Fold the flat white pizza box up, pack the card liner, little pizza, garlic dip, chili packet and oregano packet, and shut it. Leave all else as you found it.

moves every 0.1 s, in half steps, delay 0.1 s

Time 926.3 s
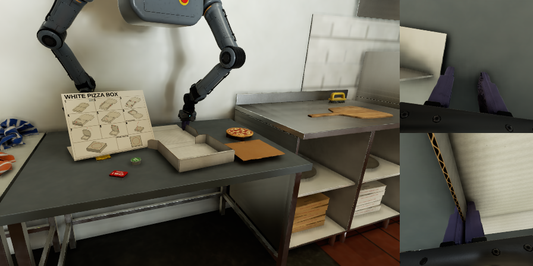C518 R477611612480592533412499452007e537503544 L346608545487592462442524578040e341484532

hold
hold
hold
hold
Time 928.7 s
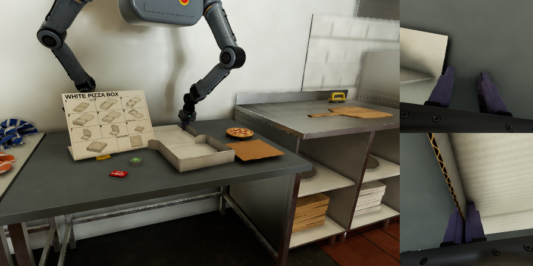C518 R477611612480592533413499452007e537503544 L346608545487592462442524578040e341484532

hold
hold
hold
hold
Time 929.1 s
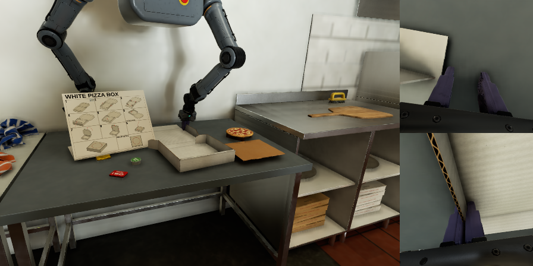C518 R477611612480592533413499452007e537503544 L346608545487592462442524578040e341484532

hold
L501500498499502497492
L501496498501512491500
L501494498502524485500
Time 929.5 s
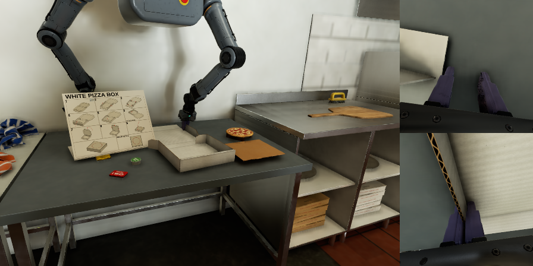C518 R477611612480592533413499451007e537503544 L347608545487592462442524578040e341484532

L503492499503530483500
L504492500504530481500
L503492499502530480500
L504492498501532482500
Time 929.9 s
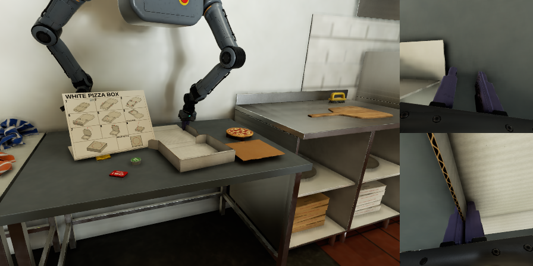C518 R477611612480592533413499451007e537503544 L347606545492594467466529590032e337480530

L504492498503532483500e487480502
L505494496502530480500e488480500
L507494497502530480500
L509494493502530480500e490494485
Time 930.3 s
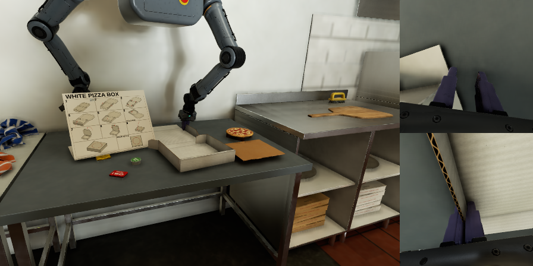C518 R477611612480592533413499451007e537503544 L348605545498595469493530595032e334476529

L507496492501530482500e492500479
L507498492503530483500
L509500493504530481500
L507500492502530480500
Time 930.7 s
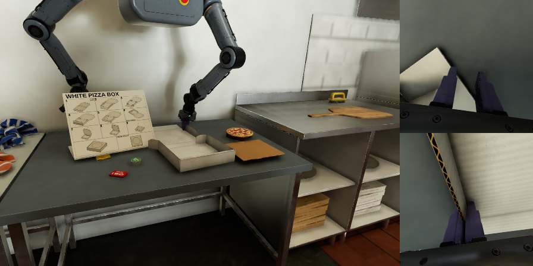C518 R477611612480592533413499451007e537503544 L350604543504596471520528594032e332475526

L509502493501530482500e500504488
L509502493503530483500
L509502489502530480500
L507502492502530480500
